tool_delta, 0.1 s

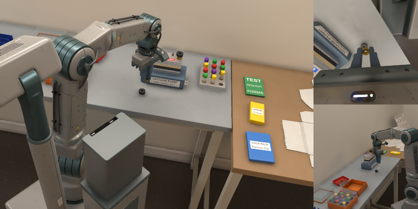R 33 832 975, 3 100 -3, -68 0 -74, 17. Base. Camera 931, 6 70 71, 100 -9 0

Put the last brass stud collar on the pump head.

R482453458501500467493 B500500500
